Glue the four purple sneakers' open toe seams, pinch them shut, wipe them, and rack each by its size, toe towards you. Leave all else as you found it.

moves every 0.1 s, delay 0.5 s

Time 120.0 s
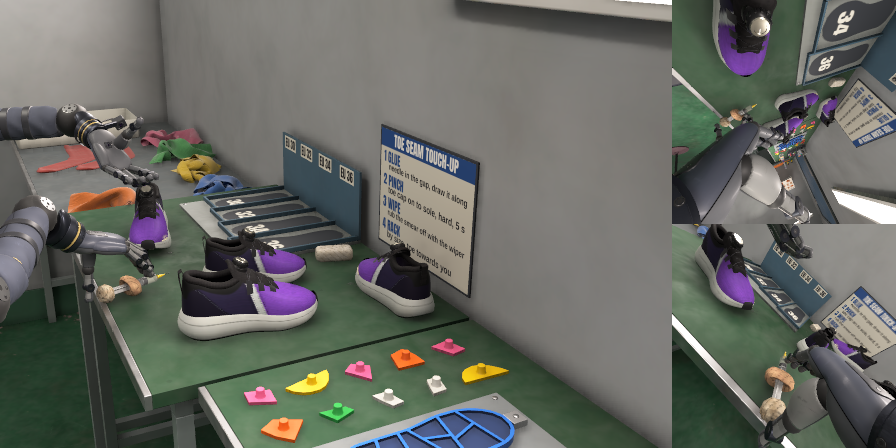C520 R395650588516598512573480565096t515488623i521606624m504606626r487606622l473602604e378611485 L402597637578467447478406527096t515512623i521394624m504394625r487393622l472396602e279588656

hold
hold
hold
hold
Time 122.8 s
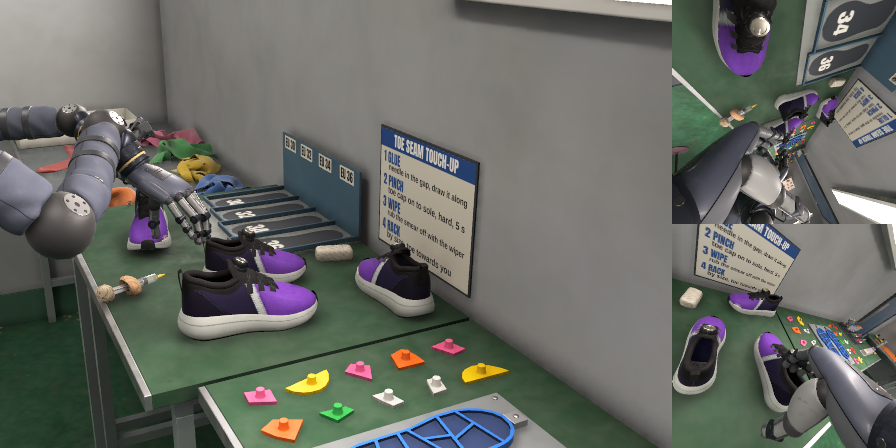C520 R432619574510600502594491466084t515497624i521596625m504596625r487597622l472597606e404589502 L402597637578467447478406527096t515512623i521394624m504394625r487393622l472396602e279588656

R531500487501526503500e507475515
R528500489501523503500e504479515
R522499492501518502500e502484514
R515499494500512501500
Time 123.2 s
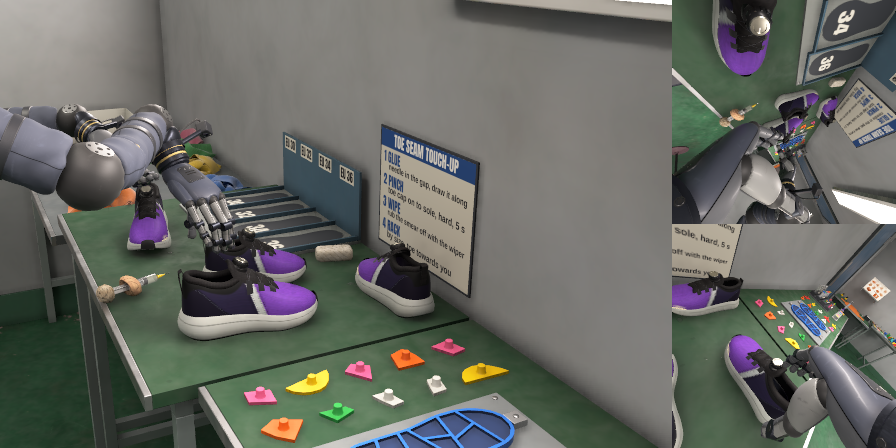C520 R446619567505600500572496431084t515497624i521596625m504596625r487597622l472597606e415572505 L402597636578467447478406527096t515512623i521394624m504394625r487393622l472396602e279588656

R508499497500506500500
R503500498500503500500
hold
hold
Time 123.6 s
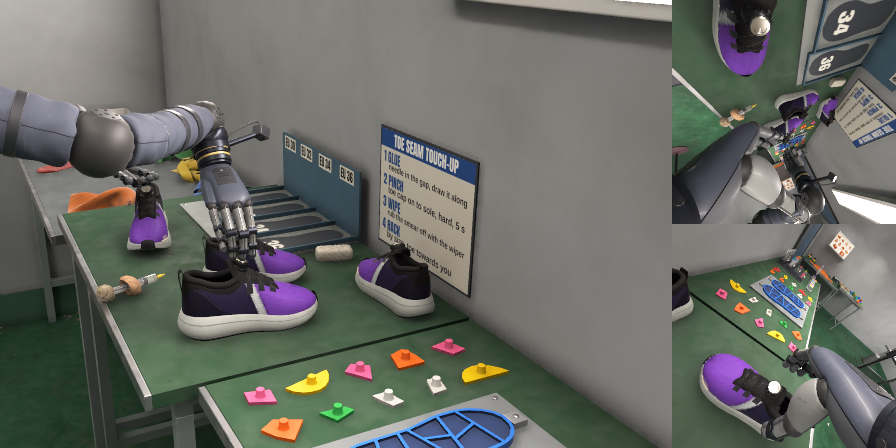C520 R459619562501600500542500409084t515497624i521596625m504596625r487597622l472597606e418562511 L402597636578467447478406527096t515512623i521394624m504394625r487393622l472396602e279588656

R500501500
R500507500
R500514500
R500524501 L500500500
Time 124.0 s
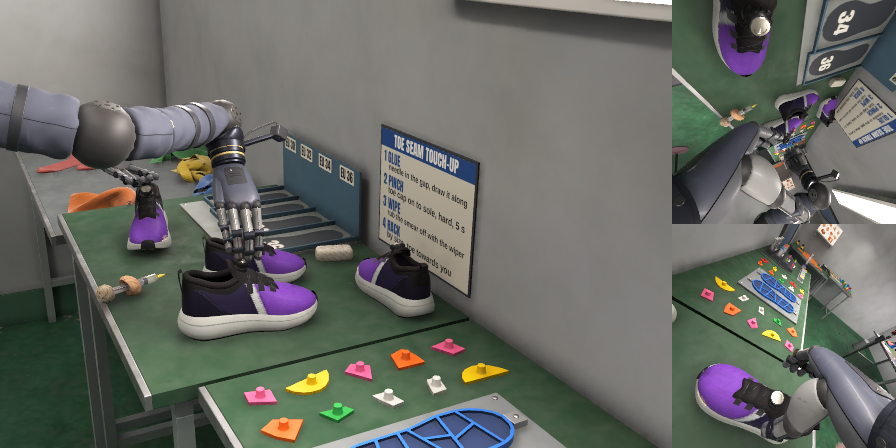C520 R462619561500600500534500406084t515497624i521596625m504596625r487597622l472597606e418560514 L402597636578467447478406527096t515512623i521394624m504394625r487393622l472396602e279588656

R500531501
R499533500
R499531500
R500527500
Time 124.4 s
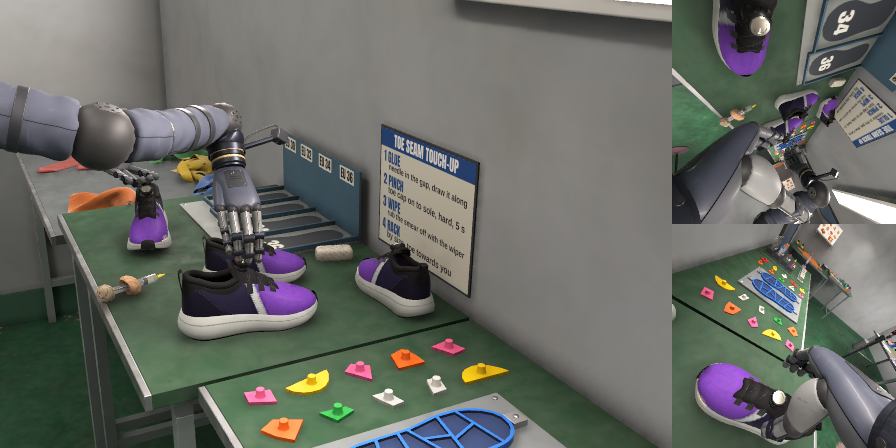C520 R462621561500600500534500406084t515497624i521596625m504596625r487597622l472597606e417561515 L402597636578467447478406527096t515512623i521394624m504394625r487393622l472396602e279588656

R500521499
R500514500
R500509500
R500504500
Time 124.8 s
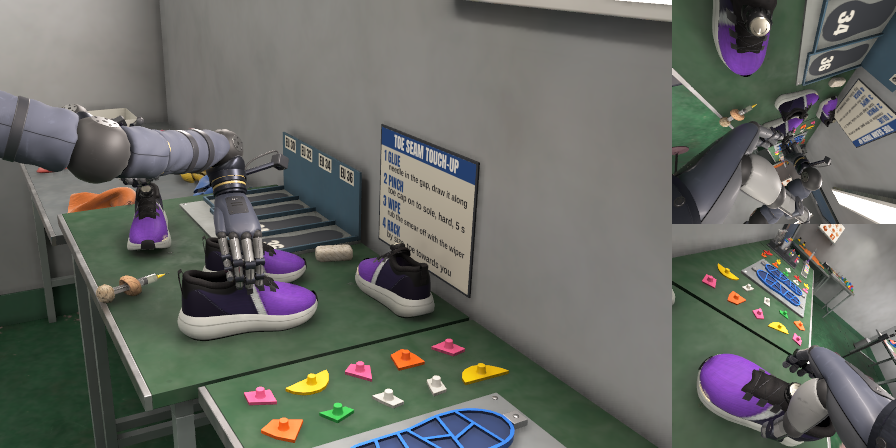C520 R462634561500600500534500406084t515497624i521596625m504596625r487597622l472597606e414566518 L402597637578467447478406527096t515512623i521394624m504394625r487393622l472396602e279588656

hold
hold
Rt500506500i500493500m500494500r500495500l500496502
hold
